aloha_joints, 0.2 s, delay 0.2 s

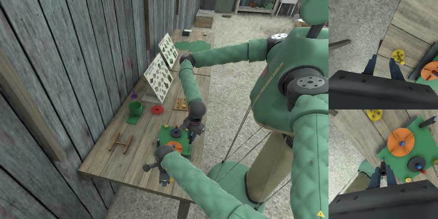R joints 72 8 -96 114 68 -88 42, 480 224 169, 2 5 -100, 91 -42 0, 16. L joints 68 80 -93 120 74 -71 54, 571 479 121, 0 -1 -100, 19 -98 1, 36. Torso joints 810. Base. Camera 484 890 944, 17 -73 -66, -97 -24 2
[1.185, 1.389, -1.616, 2.087, 1.285, -1.231, 0.936, 0.33, 1.262, 0.134, -1.668, 1.998, 1.194, -1.530, 0.738, 0.15, 0.810, 0.000, 0.000, 0.000]

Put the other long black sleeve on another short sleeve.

[1.184, 1.389, -1.616, 2.087, 1.285, -1.230, 0.936, 0.33, 1.255, 0.135, -1.695, 1.987, 1.176, -1.505, 0.737, 0.00, 0.811, 0.000, 0.000, 0.000]
